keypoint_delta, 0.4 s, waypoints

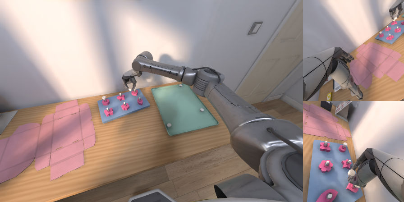R -144 476 610, 1 100 -1, -97 1 25, 10, tips 15 32 134, 17 67 135, 7 49 68, -11 46 60. L -566 271 105, 0 100 0, 26 0 -97, 104, tips 9 10 133, 25 -112 135, 7 -113 135, -11 -113 131. Base. Head -15 44. Camera 596, 0 70 71, 100 0 0

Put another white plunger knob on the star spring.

R425515504488500505507499500t501508498i501492498m500500500r500500500 L500500500500500500500500500 B500500500
